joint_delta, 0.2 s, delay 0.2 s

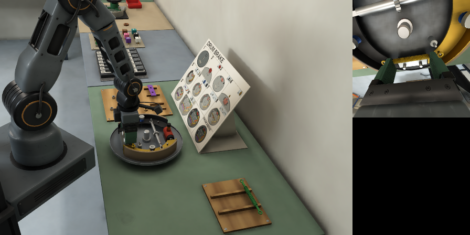R joints 18 22 138 0 21 22, 347 -93 71, 0 0 -100, -63 -77 0, 79. Torso joints 587. Base. Camera -394 -749 807, 70 44 -56, 57 -82 7

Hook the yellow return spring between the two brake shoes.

R500519498500483500488 B500500500
